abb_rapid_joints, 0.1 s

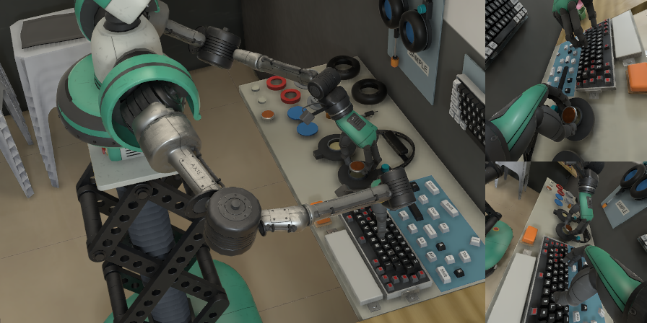R joints 37 73 -42 86 113 -68 -72, 446 -375 83, -1 1 -100, 34 94 1, 64, tips 15 7 125, 24 86 126, 7 86 126, -10 40 66, -22 39 59. L joints 53 2 -65 74 42 -60 6, 488 -161 46, 0 0 -100, -58 82 0, 34, tips 15 -21 124, 23 -70 125, 6 -70 125, -10 -41 58, -21 -41 53. Torso joints 327. Base. Camera -58 -1368 1249, 16 73 -66, 95 -29 -9
T_ROB_R: MoveAbsJ [37.2,73.2,-42.3,86.1,112.6,-68.1,-72.2], vmax, fine, tool0;
T_ROB_R: g_MoveTo 64.1;
T_ROB_R: Set_thumb [15.0,6.7,124.8];
T_ROB_R: Set_index [23.7,85.9,125.8];
T_ROB_R: Set_middle [6.6,85.7,125.7];
T_ROB_R: Set_ring [-10.2,40.5,65.6];
T_ROB_R: Set_little [-21.6,39.0,59.3];
T_ROB_L: MoveAbsJ [53.3,2.4,-64.9,74.4,41.9,-60.3,6.2], vmax, fine, tool0;
T_ROB_L: g_MoveTo 34.3;
T_ROB_L: Set_thumb [14.8,-20.9,124.4];
T_ROB_L: Set_index [23.4,-70.4,125.1];
T_ROB_L: Set_middle [6.1,-69.9,125.5];
T_ROB_L: Set_ring [-9.9,-41.4,57.8];
T_ROB_L: Set_little [-21.4,-40.5,52.5];
Set_torso [327.4];
Set_base [0.0,0.0,0.0];

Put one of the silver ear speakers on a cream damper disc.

T_ROB_R: MoveAbsJ [37.1,73.1,-42.3,86.0,112.7,-68.2,-72.3], vmax, fine, tool0;
T_ROB_R: Set_thumb [15.0,6.9,124.8];
T_ROB_R: Set_index [23.7,86.1,125.8];
T_ROB_R: Set_middle [6.5,85.9,125.7];
T_ROB_R: Set_ring [-10.3,40.4,65.6];
T_ROB_R: Set_little [-20.7,39.2,58.7];
T_ROB_L: MoveAbsJ [52.9,2.5,-64.9,73.9,42.0,-59.5,5.7], vmax, fine, tool0;
T_ROB_L: g_MoveTo 19.5;
T_ROB_L: Set_thumb [15.6,-29.7,122.8];
T_ROB_L: Set_index [23.7,-68.1,124.7];
T_ROB_L: Set_middle [6.0,-66.1,124.2];
T_ROB_L: Set_ring [-10.0,-41.5,57.5];
T_ROB_L: Set_little [-21.1,-40.5,52.5];
Set_base [0.2,0.0,0.0];
